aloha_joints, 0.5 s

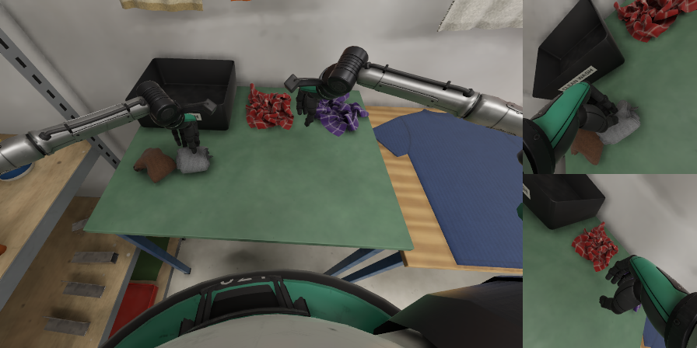R joints 66 56 -75 104 47 -62 51, 541 -210 1014, 1 0 -100, 100 5 1, 34, tips 15 22 124, 21 72 125, 4 71 125, -12 72 121, -27 74 109. L joints 69 38 -84 89 52 -65 53, 538 126 942, -19 2 -98, -98 7 19, 2, tips 15 -34 126, 23 -51 126, 3 -51 126, -13 -47 122, -28 -49 109. Torso joints 376. Base. Head -9 54. Camera 81 -11 1423, 56 -9 -83, -15 -99 0
[1.205, 0.665, -1.469, 1.545, 0.906, -1.128, 0.917, 0.02, 0.015, -0.034, 0.126, 0.023, -0.051, 0.126, 0.003, -0.051, 0.126, -0.013, -0.047, 0.122, -0.028, -0.049, 0.109, 1.156, 0.976, -1.302, 1.811, 0.823, -1.081, 0.888, 0.36, 0.015, 0.022, 0.124, 0.021, 0.072, 0.125, 0.004, 0.071, 0.125, -0.012, 0.072, 0.121, -0.027, 0.074, 0.109, 0.376, 0.000, 0.000, 0.000, -0.150, 0.950]

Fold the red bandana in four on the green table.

[1.200, 0.491, -1.452, 1.220, 1.022, -1.130, 0.774, 0.00, 0.017, -0.054, 0.119, 0.020, -0.039, 0.121, 0.004, -0.044, 0.123, -0.013, -0.047, 0.122, -0.028, -0.048, 0.109, 1.155, 0.977, -1.302, 1.811, 0.824, -1.080, 0.887, 0.36, 0.015, 0.022, 0.124, 0.021, 0.072, 0.125, 0.004, 0.071, 0.125, -0.012, 0.072, 0.121, -0.027, 0.073, 0.109, 0.376, 0.000, 0.000, 0.000, -0.150, 0.950]
